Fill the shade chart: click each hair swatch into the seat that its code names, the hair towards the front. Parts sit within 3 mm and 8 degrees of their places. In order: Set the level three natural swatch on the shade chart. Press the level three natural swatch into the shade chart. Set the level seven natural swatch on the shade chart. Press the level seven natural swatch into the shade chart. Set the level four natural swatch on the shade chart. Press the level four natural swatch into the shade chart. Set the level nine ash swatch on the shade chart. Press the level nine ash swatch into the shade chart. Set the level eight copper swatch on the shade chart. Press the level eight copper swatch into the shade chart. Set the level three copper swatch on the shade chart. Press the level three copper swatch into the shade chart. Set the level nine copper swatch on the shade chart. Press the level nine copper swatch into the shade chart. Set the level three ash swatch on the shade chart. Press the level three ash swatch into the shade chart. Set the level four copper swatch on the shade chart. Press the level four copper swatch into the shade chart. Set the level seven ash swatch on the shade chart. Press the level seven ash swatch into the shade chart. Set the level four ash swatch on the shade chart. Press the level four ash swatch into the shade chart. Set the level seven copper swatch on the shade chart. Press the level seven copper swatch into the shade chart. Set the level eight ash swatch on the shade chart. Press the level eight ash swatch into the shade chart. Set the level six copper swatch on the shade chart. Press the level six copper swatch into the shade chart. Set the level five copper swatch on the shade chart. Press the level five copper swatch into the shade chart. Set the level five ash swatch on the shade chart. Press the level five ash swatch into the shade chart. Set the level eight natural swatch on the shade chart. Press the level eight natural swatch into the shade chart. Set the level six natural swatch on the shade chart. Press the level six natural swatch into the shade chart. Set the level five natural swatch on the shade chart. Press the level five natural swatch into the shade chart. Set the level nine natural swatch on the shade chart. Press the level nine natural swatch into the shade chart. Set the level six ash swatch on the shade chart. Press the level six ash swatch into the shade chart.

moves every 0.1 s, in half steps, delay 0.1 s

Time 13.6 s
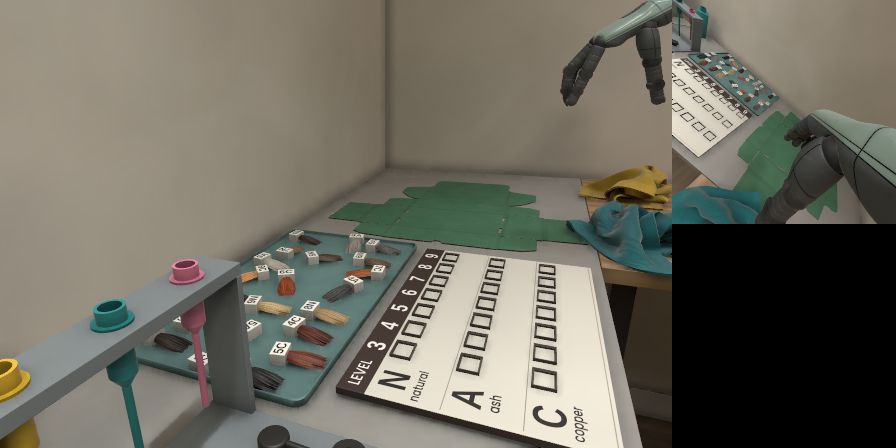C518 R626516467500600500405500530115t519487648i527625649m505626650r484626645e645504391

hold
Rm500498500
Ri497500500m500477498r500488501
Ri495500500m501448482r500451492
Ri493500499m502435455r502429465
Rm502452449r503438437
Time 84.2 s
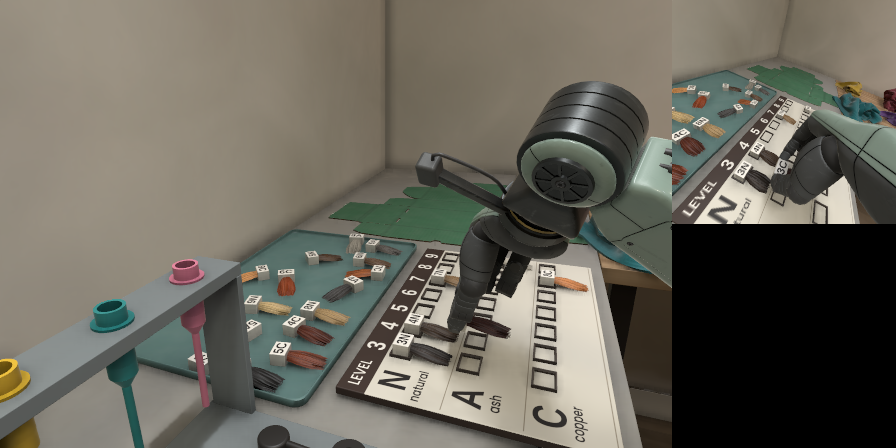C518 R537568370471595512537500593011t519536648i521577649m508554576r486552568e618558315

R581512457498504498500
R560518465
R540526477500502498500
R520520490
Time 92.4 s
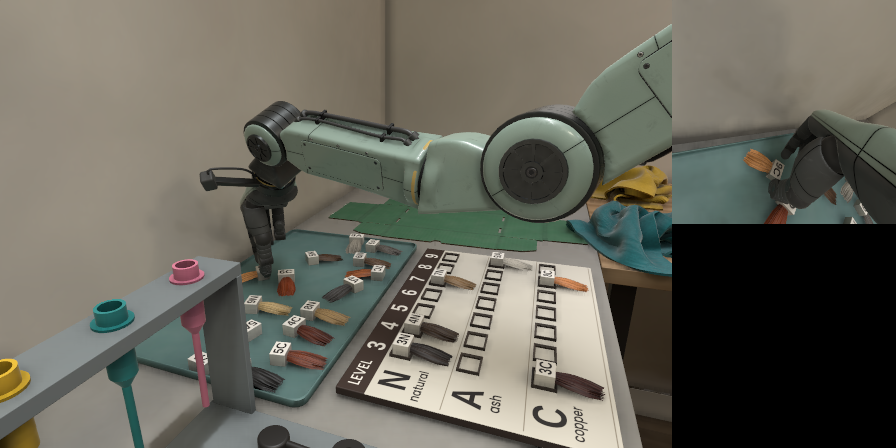C518 R466579438500600499470501595023t519527648i519585650m508553590r486548580e550523361

R500504500t500508500i501490500
Rt500510500i501490500
Rt500509500i500495500
Rt501501500i501496499
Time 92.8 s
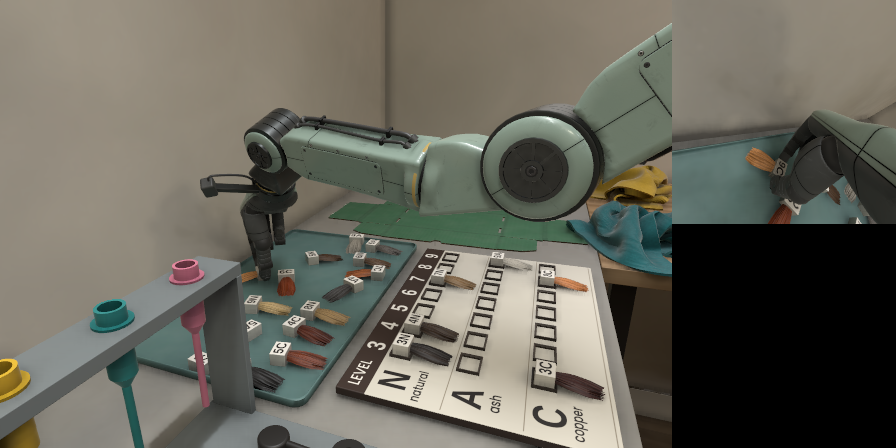C518 R466580438500600500470500595013t519533649i520577651m508553589r486548580e550523361

Rt501507498i502490497m500500497r500501497
Rt502513496i503483495m500500496r500500496
R500496500t501516495i502483494e500494500
R500484500t502517495i503482495m500500496r500500497e500482500
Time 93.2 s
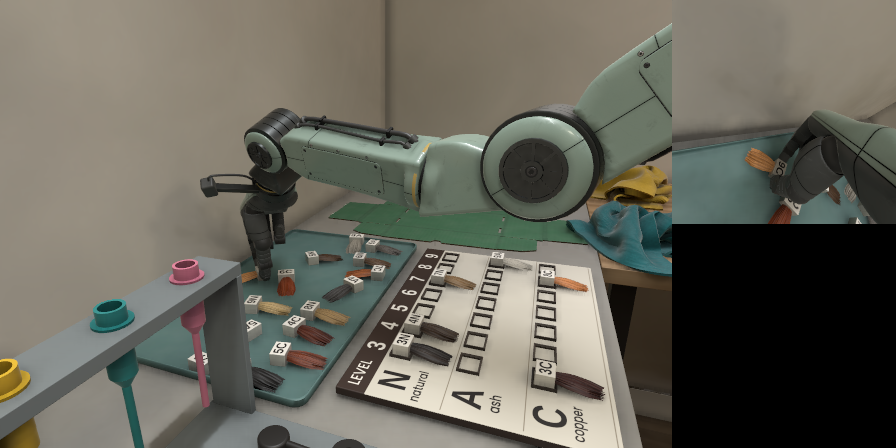C518 R466580438500600500470500595012t519533649i521575650m508553586r486549577e550523361

R500470500m500500496r500500497e500470500
R500460500i503483495r500500497e500462500
R500452500m500500496r500501497e500458500
R500446500m500500496r500501497e500458500
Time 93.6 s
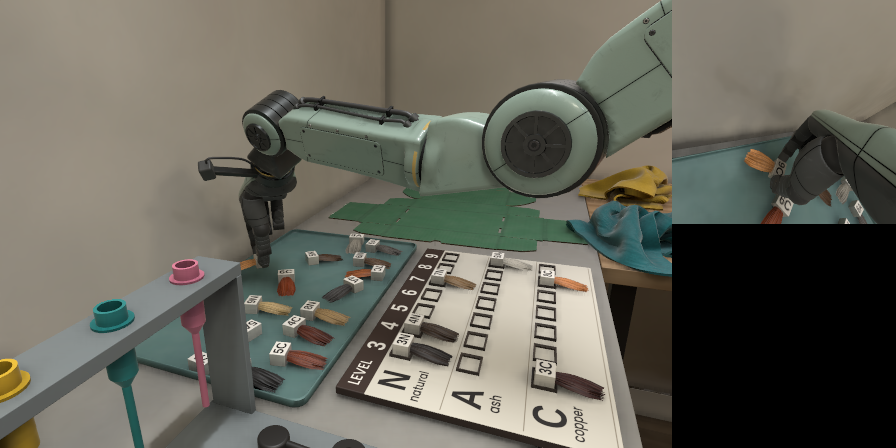C518 R466573438500600500470500595011t519534648i522575651m508553582r486548573e550517361

R500452500e500458500
R502460500m500500497r500501497e500458500
R500458500e500458500
R500460500m500501497r500501497e500458500
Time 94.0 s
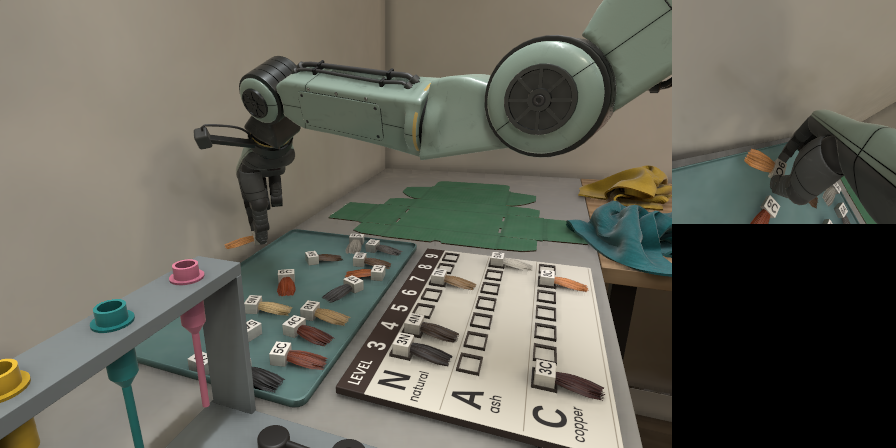C518 R466563438500600500470500595011t519534648i522575650m508553578r486550570e550508361

R500460500e500458500
R502460500e500458500
R500456500e500458500
R500456500e498458500
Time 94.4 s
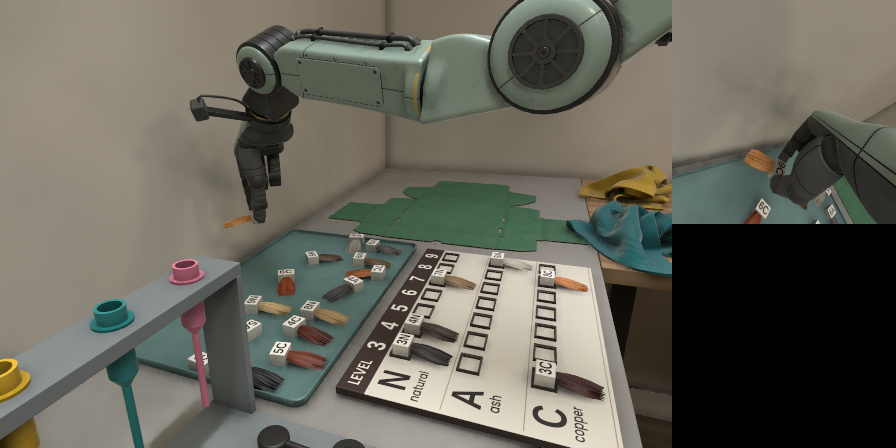C518 R466553438500600500470500595012t519534648i522575650m508554576r486551567e550498361

R500460500e500458500
R500460500e500458500
R500458500e500458500
R500458500e500458500
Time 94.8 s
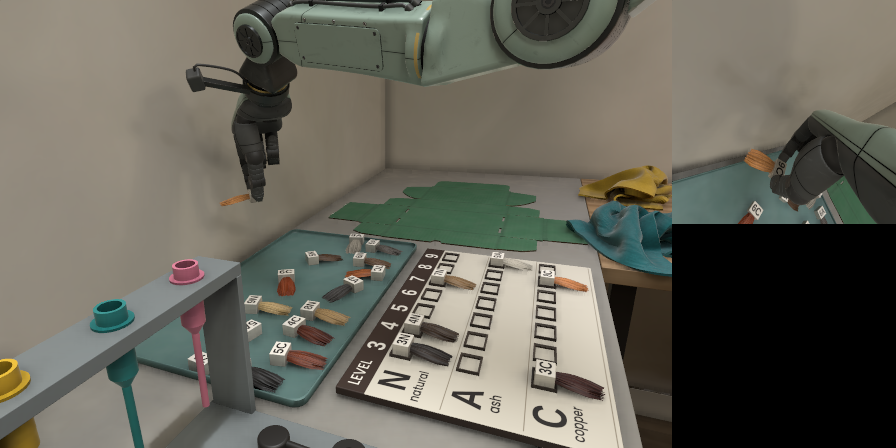C518 R466544438500600500470500595012t519534648i522575650m508554576r486551567e550489361

R500460500e500458500
R502468500e500460500
R502478500t503517496r500501500e500466500
R500490500
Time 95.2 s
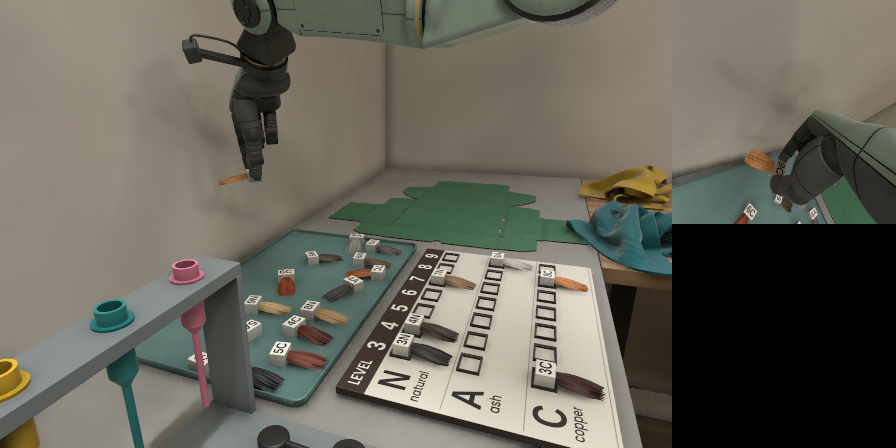C518 R466536438500600500470500595012t519534648i522575650m508554576r486551567e550480361

hold
hold
hold
hold
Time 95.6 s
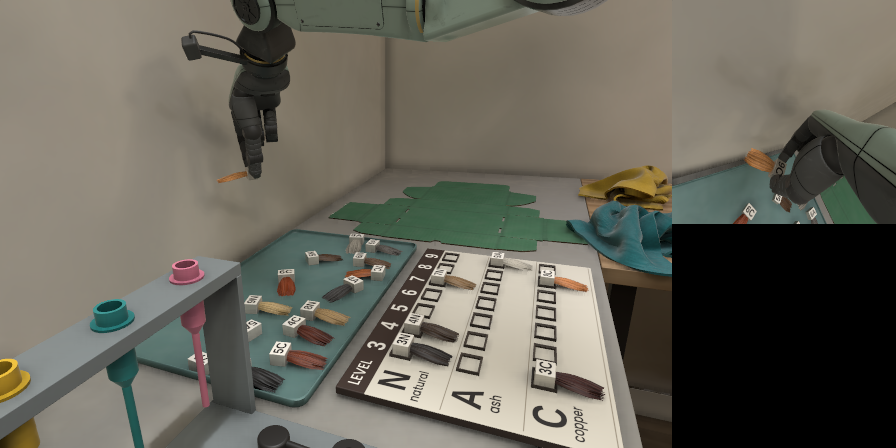C518 R466536438500600500470500595012t520534649i522575650m508554576r486552567e550478361

R522504506500488500500
R541510512500476500500
R556516513500468500500
R562514512500466500500
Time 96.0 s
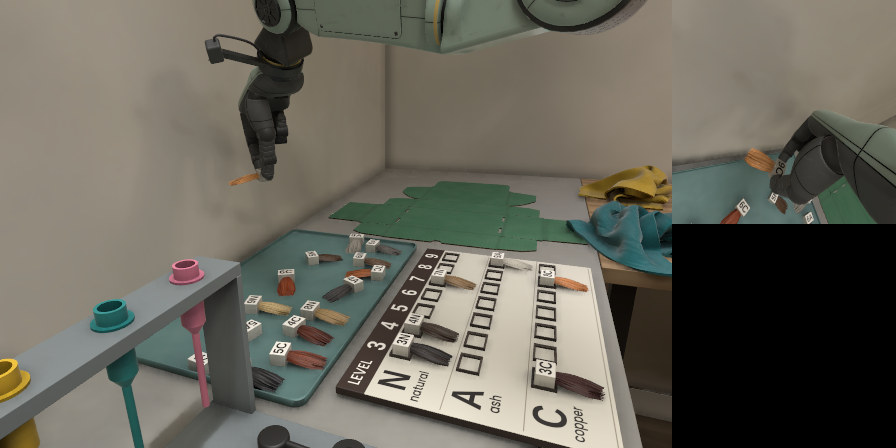C518 R472537439500600500458500591012t520534649i522575650m508554576r486552567e555482361

R567518508500464500500
R564518505498464500500
R564518505498464500500
R564516505500464500500
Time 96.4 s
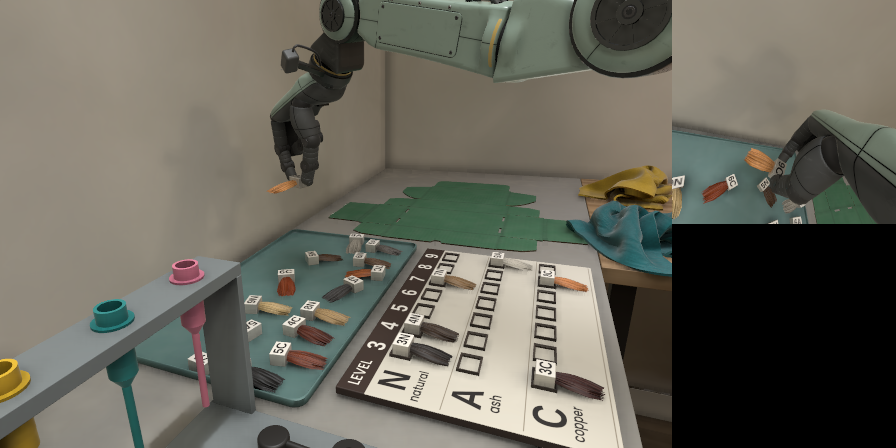C518 R486541441500600500435500576012t520534649i522575650m508554576r486552567e568491360

R566518503500464500500
R566518501498464500500
R564516501498464500500
R564516501500464498500
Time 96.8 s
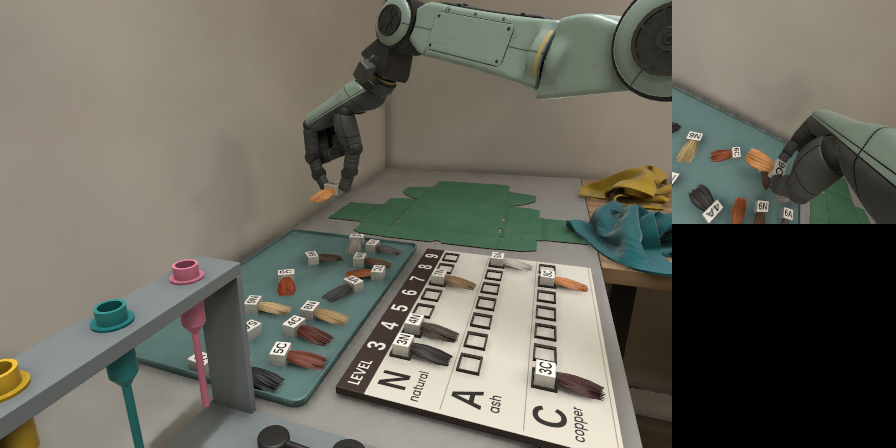C518 R500545441500600500417500555012t520534649i522575650m508554576r486552567e579497360

R563518499500464498500
R565518497498464500500t504518495
R565516499498464500500
R565516499500464498500
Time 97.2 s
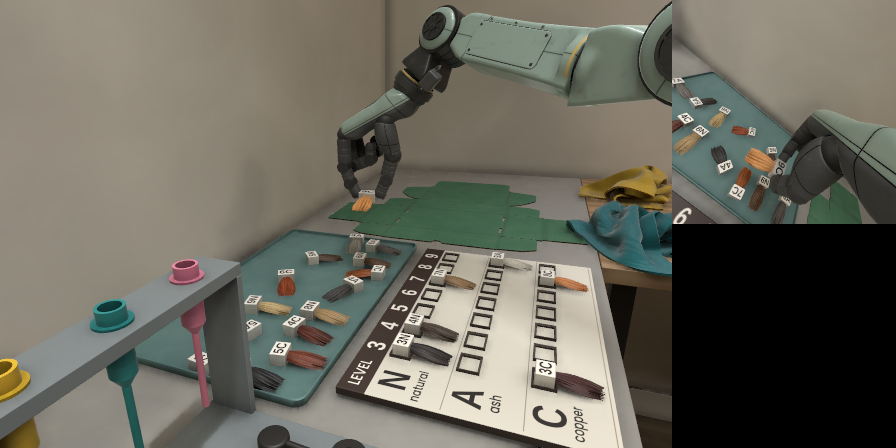C518 R515548441500600500405500530012t520534649i522575650m508554576r486552567e587499362

R563518497500464498500
R562518495498464498500
R565518497498464498500t502517495
R565516497500464500500
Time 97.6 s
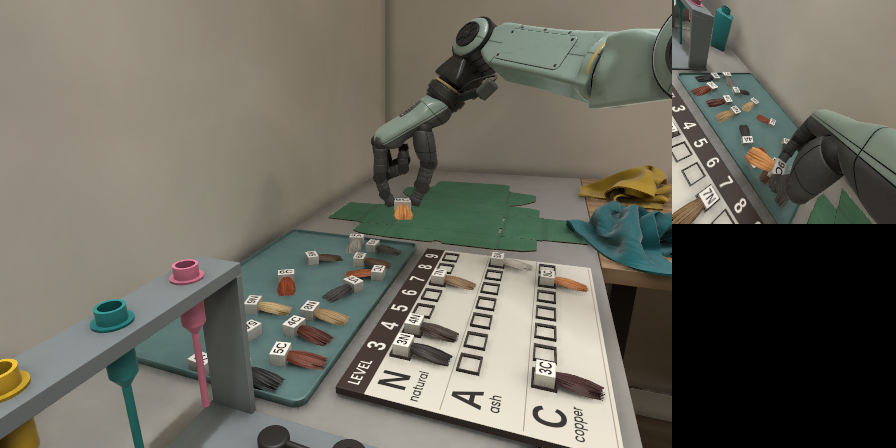C518 R529552440500600500400500503012t521534649i522575650m508554576r486552567e592499365

R564516495500464500500
R564516495498464498500
R562516493498464498500
R562518493500464498500
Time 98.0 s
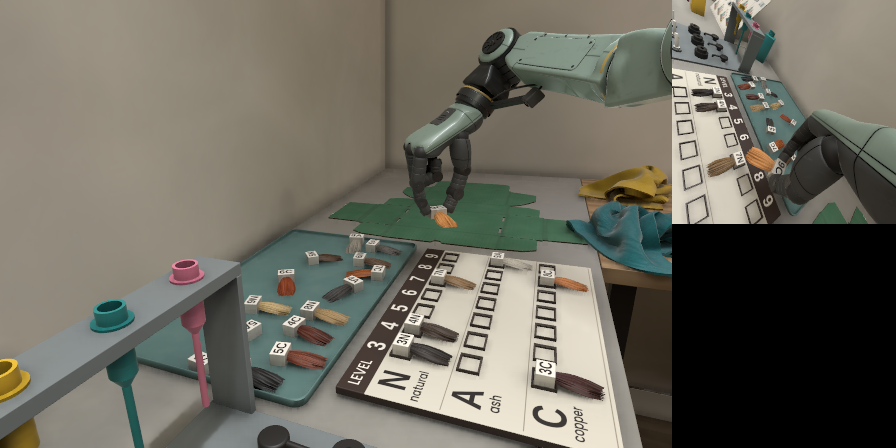C518 R543556439500600500403500475012t521534648i522575650m508554576r486552567e597497369

R564518493500464498500
R564516493500464498500
R563518491500464498500
R563518491500466498500t501517496
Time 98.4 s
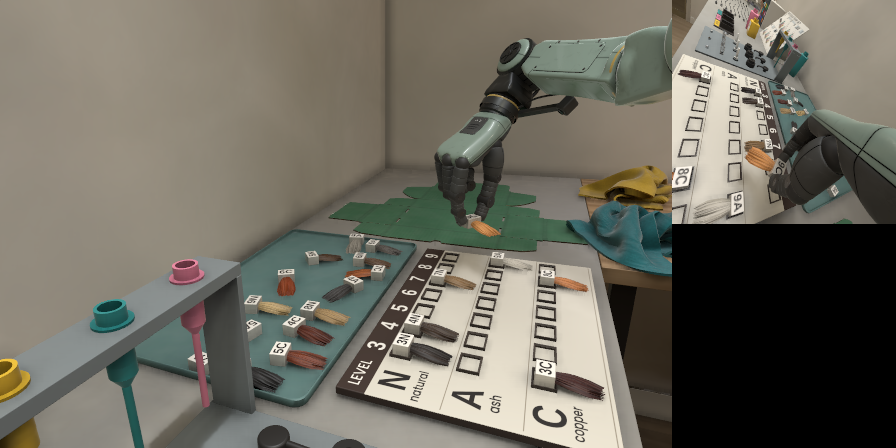C518 R557560437500600500414500450012t521534648i522575650m508554576r486552567e600495373

R563518489500464498500
R563518489500464498500
R561518489500464498500
R561518487500464498500
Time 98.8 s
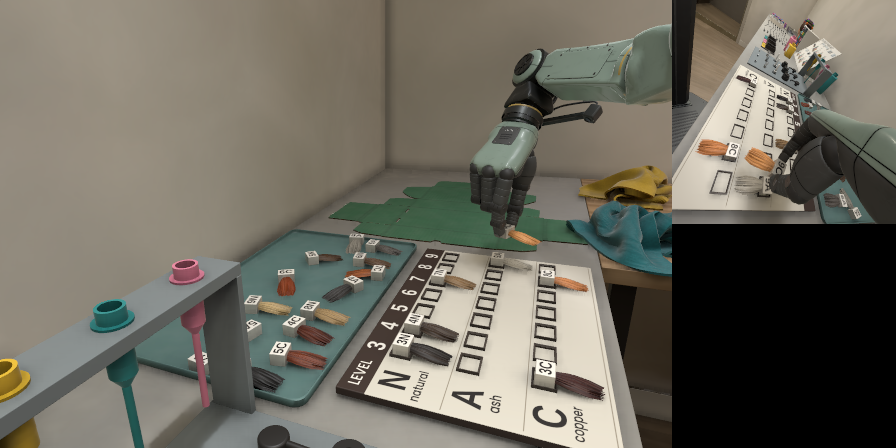C518 R571564434499600500430500428012t521534649i522575650m508554576r486552567e603493376

R560520485500464498500
R558522486499466496500
R549526488499470496500
R534528489500476498500
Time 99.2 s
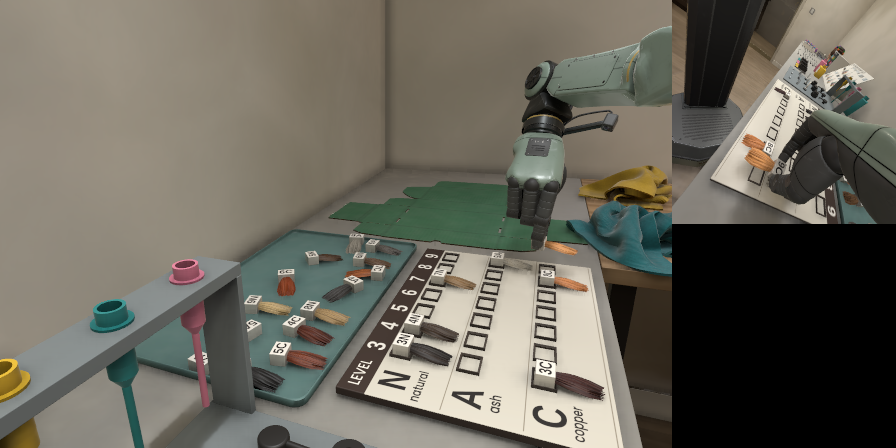C518 R584569431500600500452500412012t521534649i522575650m508554576r486552567e605493378

R517518492500486498500
hold
hold
hold
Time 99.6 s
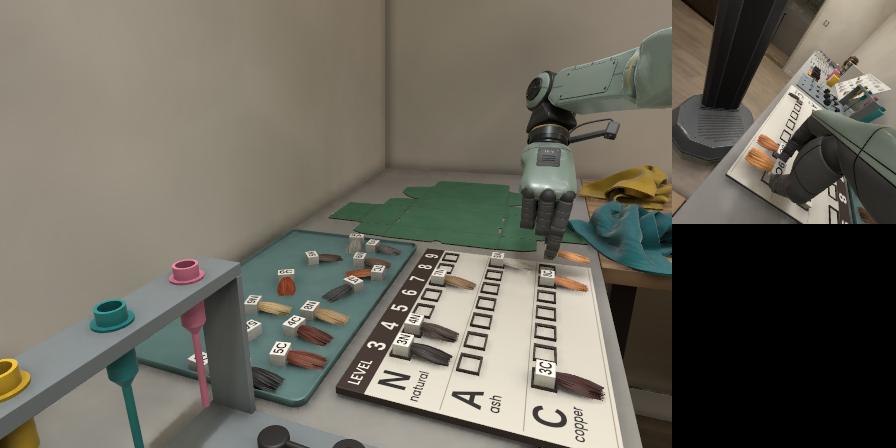C518 R587572430500600500460500408012t521534649i522575650m508554576r486552567e606492378

hold
R498514500
R496528501
R496526501
R498518500t500513497i501487496
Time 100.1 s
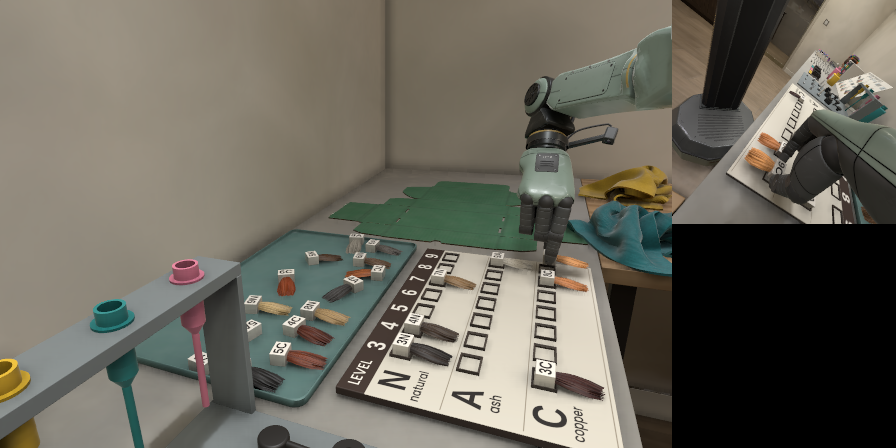C518 R587575430501600500460500409012t521534649i522575650m508554576r486552567e605491380

R500516498t500504499i500496499
R500516500t500499500i500501500
R500506500
R500498500
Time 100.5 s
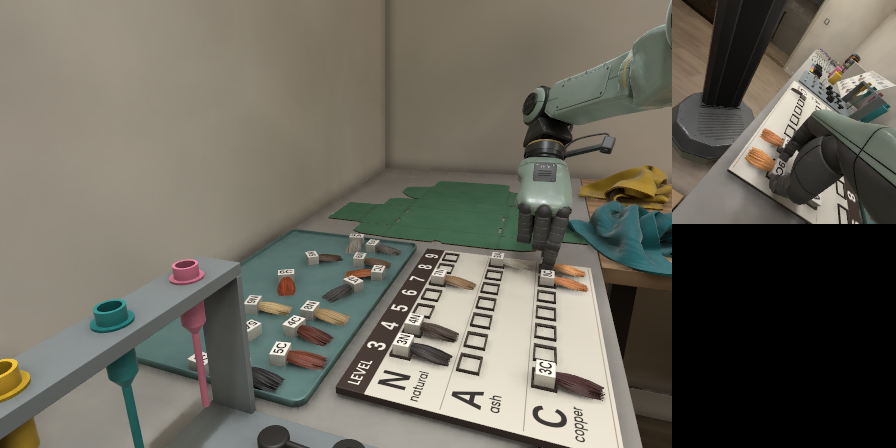C518 R587578430501600500460500409013t520533649i521576651m508554576r486552567e605489382

hold
Rt500498500i500502500
R500498500t500495500i499506500m500500502r500499502
Rt500494500i499507499m500499506r500499506
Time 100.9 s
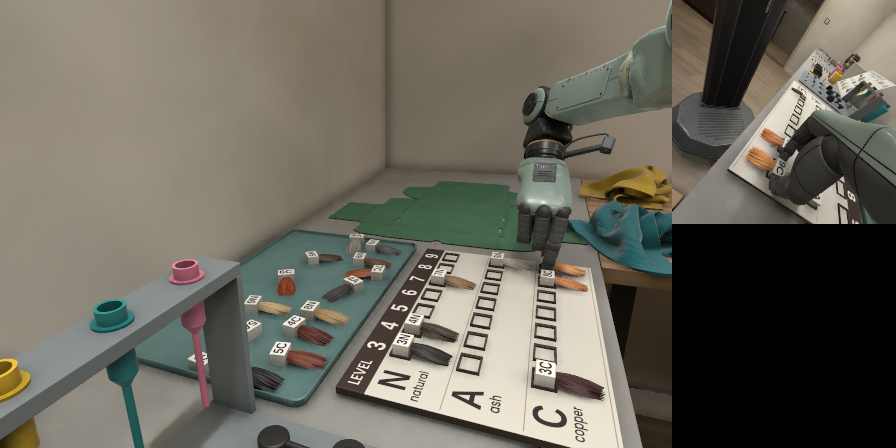C518 R587578430501600500460500409015t520531649i521577651m508554576r486552567e605490381

Rt499498500i499504499m500500507r500499506
Rt499501500m500500507r500499507
Rt499503500m500500504r500499506
R500496498m500500503r500498505
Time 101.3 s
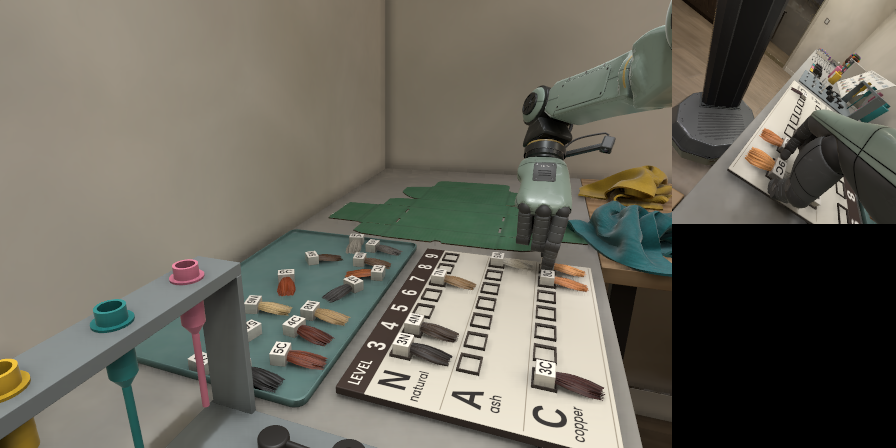C518 R587578430501600500460500409022t520528649i520583650m508553583r486550574e605490381

R500480498i499499501m500500503r500499503
R503468504502498500500r500499502
R514476519509498496500i500499500m500500503
R525490532517500492500
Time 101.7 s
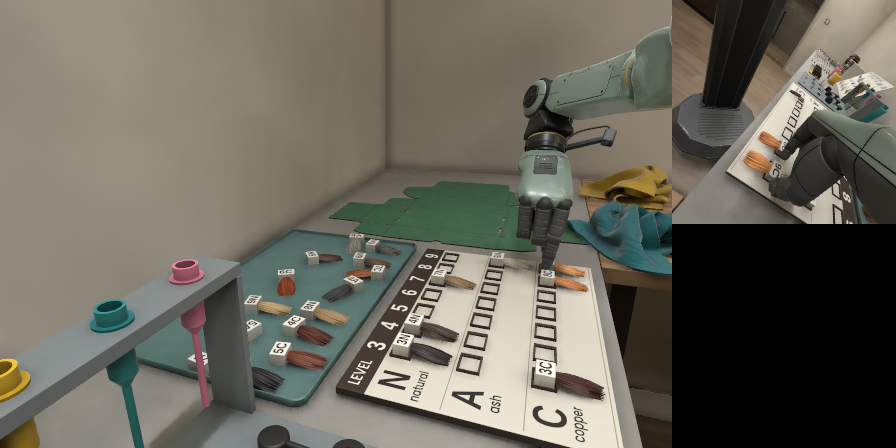C518 R587574430501600501460501408019t519530649i520583651m508553586r486548579e605491379

R519510525m500500502
R509524512504500497500
R506532507m500499501
R506544507
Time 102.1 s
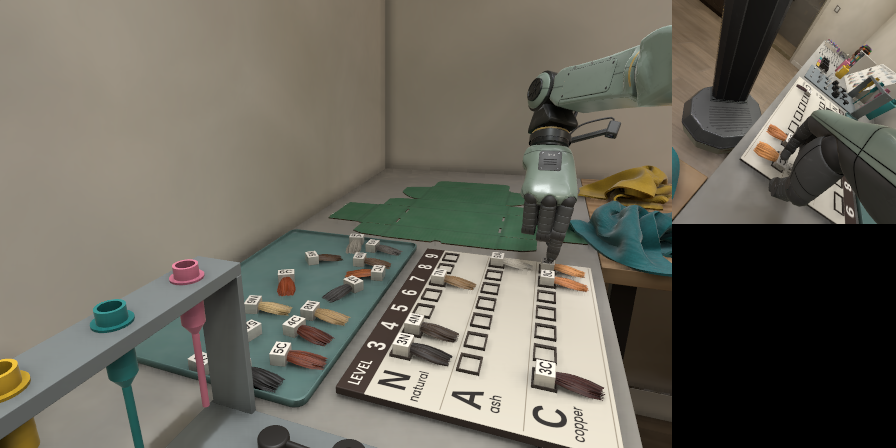C518 R591574435504600508460509409019t519530649i520583650m508553589r487548580e606491380

R506546507
hold
Ri500499502
R506544507
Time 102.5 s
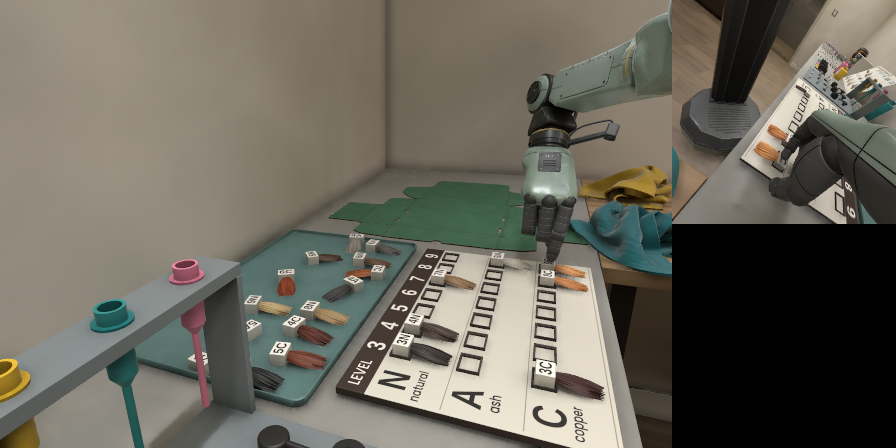C518 R591575435503600505460506408019t519530649i520583649m508552589r487548580e606487384

hold
hold
R500520500i500498502
R497494495t500498500i500500502
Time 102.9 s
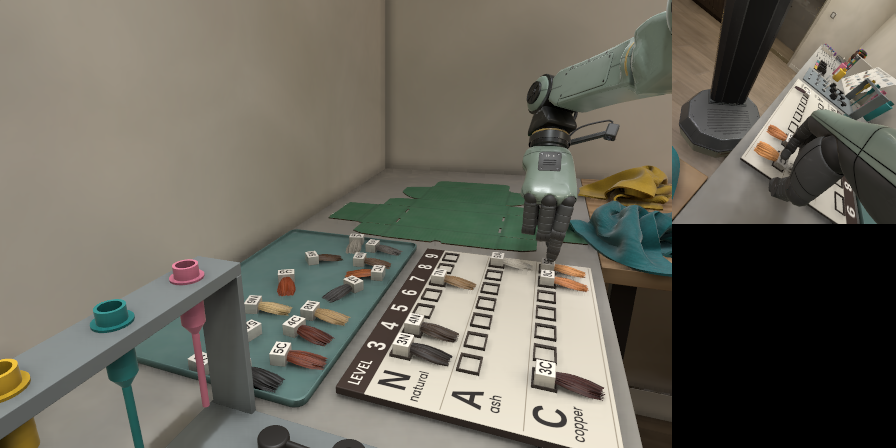C518 R591575436503600504460505408019t519530649i520583650m508552589r487548580e606486385

R486480491508500498500i500502501
R472470483506500501500t500498500
R448476468503502504500i499502499
R426488458501502506500
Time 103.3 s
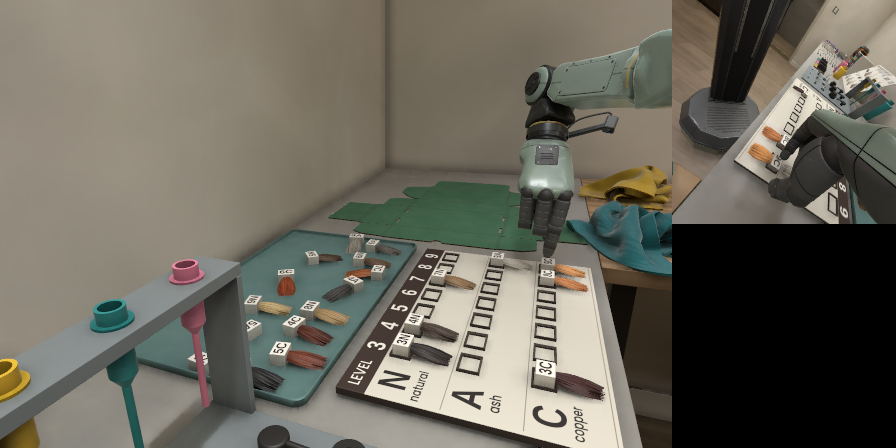C518 R588571434503600508460508409021t519528649i520584651m508552589r487548580e605494376

R413496453500500508500i500501499
R406500452498500509500
R406500450498502509500
R405500448498502511500
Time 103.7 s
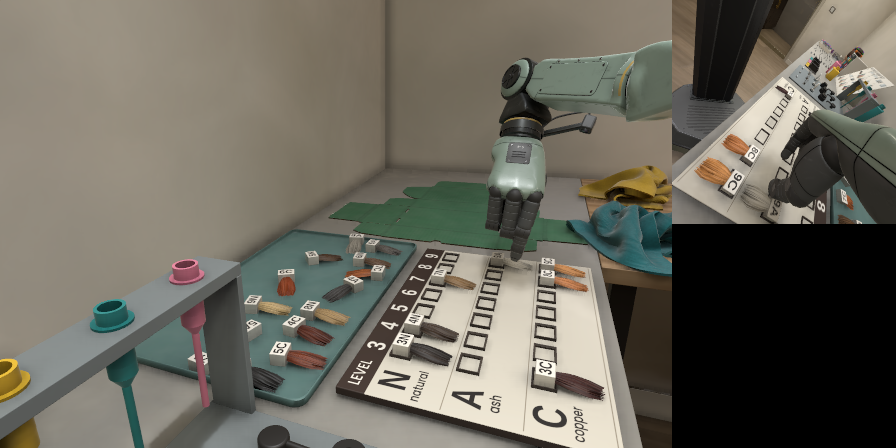C518 R569569424499600508459506409022t519528649i520585650m508552589r487548580e600499368

R405500446498500511500
R405500448498500511500
R406502450496500511500
R406502450496502511500
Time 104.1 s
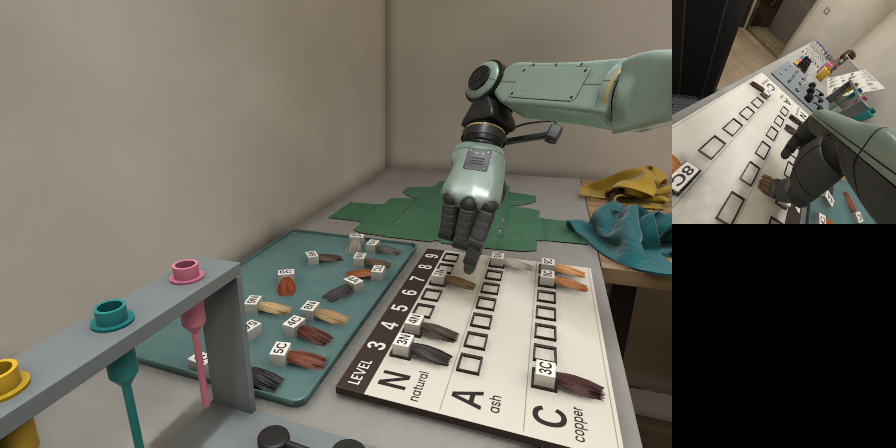C518 R548569413493599507458503409022t519528649i520585650m508552589r487548580e595501360

R404502451498502511500
R405502448498500511500
R405502448498500511500
R404502451498500511500
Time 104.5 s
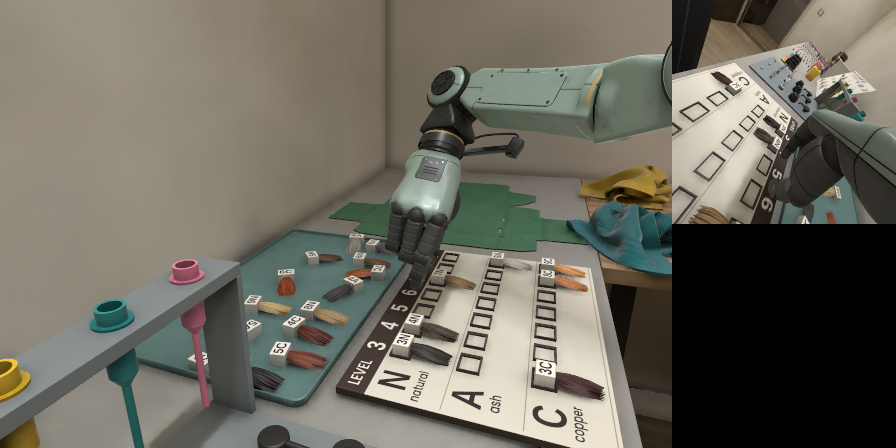C518 R527569402486599505458499409022t519528649i520585650m508552589r487548580e589502356

R404502451498500511500
R406502450498502511500
R406502450498502511500
R406504450498500511500
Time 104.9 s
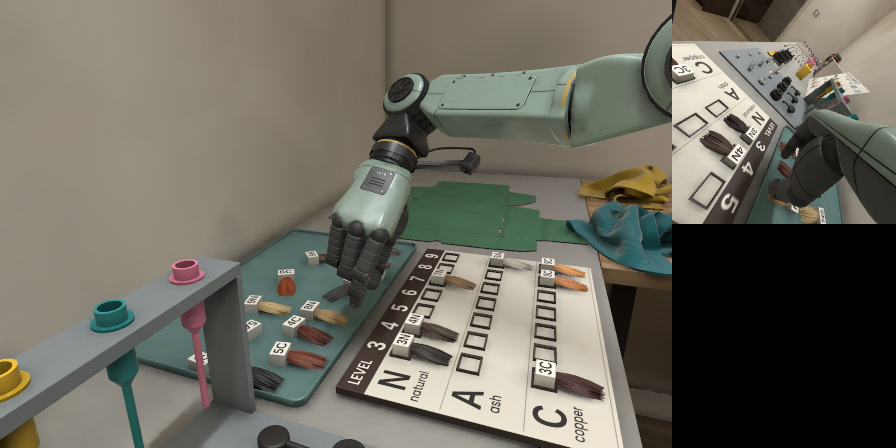C518 R506570390480598505457495410022t519528649i520585650m508552589r487548580e582501353

R404504451498500511500
R404506451498500511500
R408508452498500509500
R417512456498500509500
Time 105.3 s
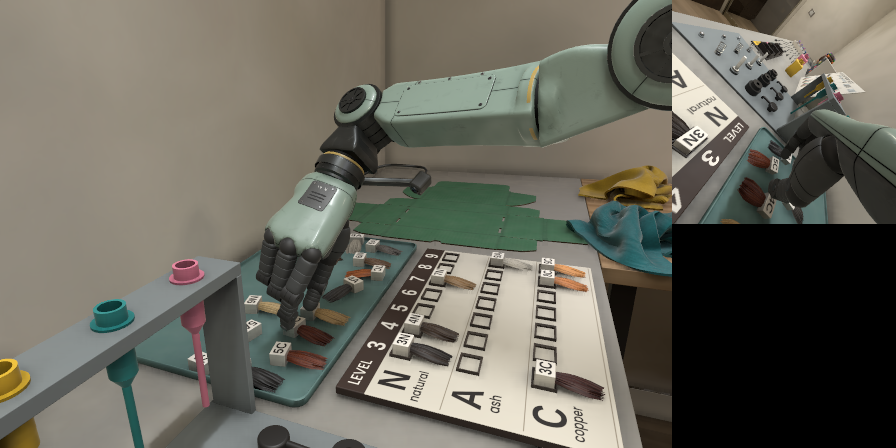C518 R485571379474596503458492410022t519528649i520585650m508552589r487548580e572497353

R436516466498500509500
R457520478499500506500
R478514490
hold
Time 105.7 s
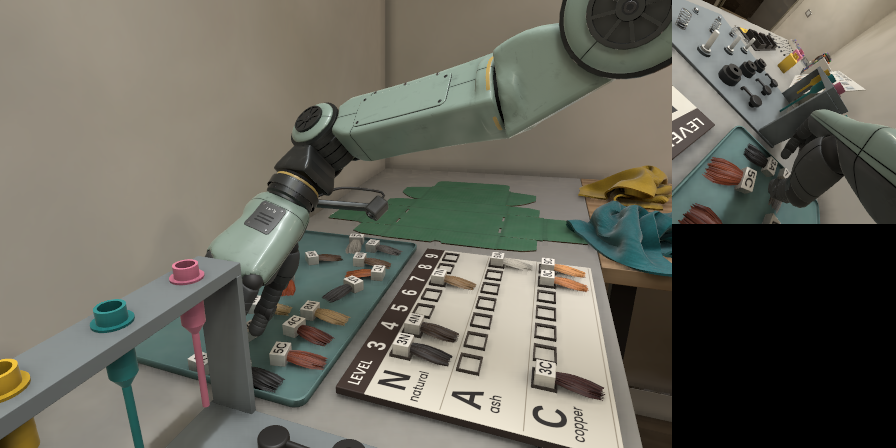C518 R470574371469595502458489410022t519528649i520585650m508552589r487548580e561491354

hold
hold
R504514489i500499500
R504526481498500502500
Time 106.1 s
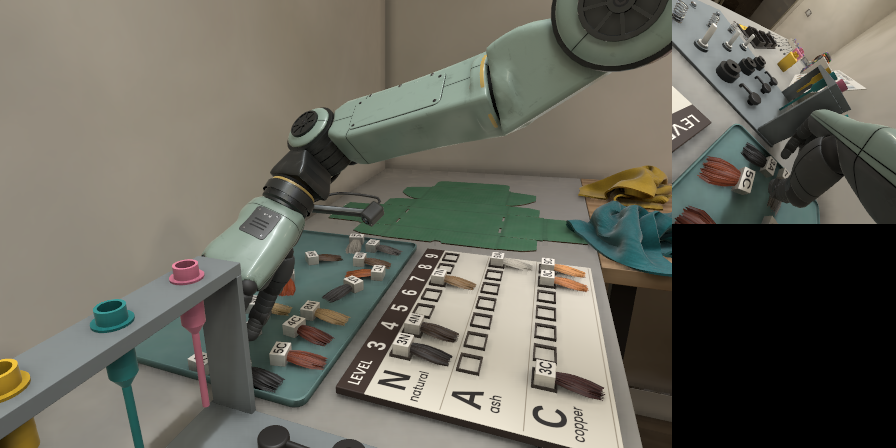C518 R470575371469595502458488410022t519528649i520585650m508552589r487548580e560490354

R505524485
R504514497
R506506509
R508500519
